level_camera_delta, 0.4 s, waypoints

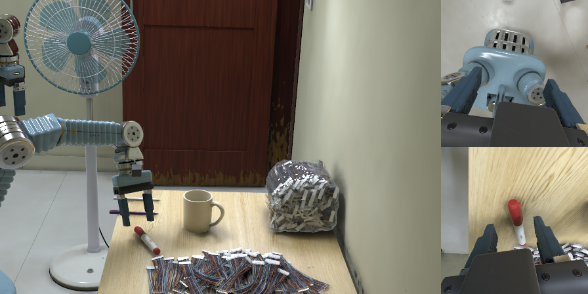R -183 823 1590, 19 93 -33, 87 0 49, 56. L -571 604 1826, 0 100 0, 72 0 -69, 94. Camera 1571, 1 36 93, 100 -4 0

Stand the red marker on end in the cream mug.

R500532501500500500486 L500500500500500500500
